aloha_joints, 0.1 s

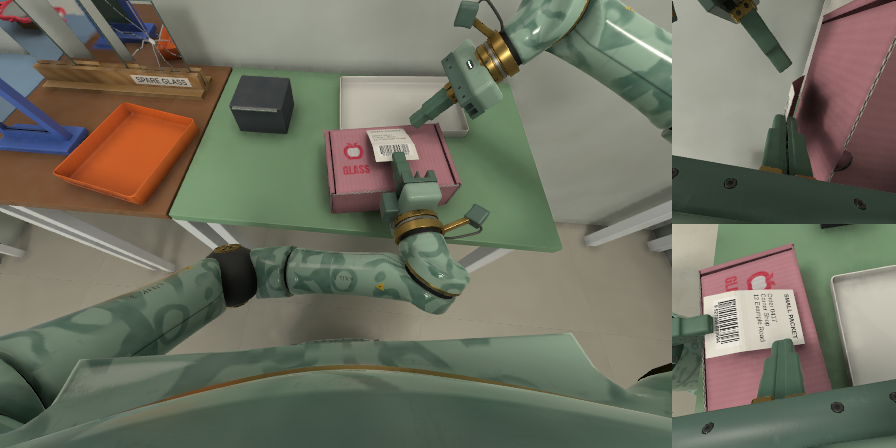R joints 85 51 -68 93 -95 87 -80, 557 -175 125, -2 64 -77, 100 2 -1, 0. L joints 51 -11 -88 97 -6 -127 -150, 469 -126 116, 100 2 -8, -8 0 -100, 0. Torso joints 202. Base. Camera 191 -3 452, 43 -2 -90, -5 -100 0
[0.896, -0.196, -1.541, 1.692, -0.098, -2.221, -2.617, 0.00, 1.491, 0.888, -1.191, 1.624, -1.654, 1.513, -1.399, 0.00, 0.202, 0.000, 0.000, 0.000]

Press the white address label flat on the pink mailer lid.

[0.872, -0.194, -1.561, 1.667, -0.119, -2.219, -2.588, 0.00, 1.463, 0.818, -1.203, 1.648, -1.693, 1.449, -1.310, 0.00, 0.201, 0.000, 0.000, 0.000]
